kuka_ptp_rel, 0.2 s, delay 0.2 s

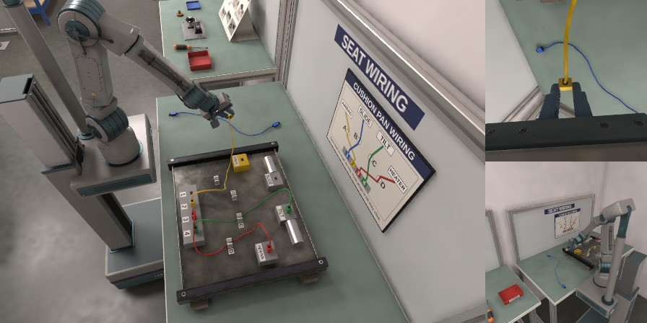R joints 48 8 33 134 70 25 11, 504 -25 176, 56 33 -76, -82 9 -56, 18. Torso joints 523. Base. Camera 324 -874 918, 17 62 -77, 96 -27 0

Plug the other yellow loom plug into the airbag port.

PTP_REL {A1 2.26, A2 -7.68, A3 -3.29, A4 1.96, A5 -3.39, A6 4.59, A7 -13.27}
GRIP(0.3)
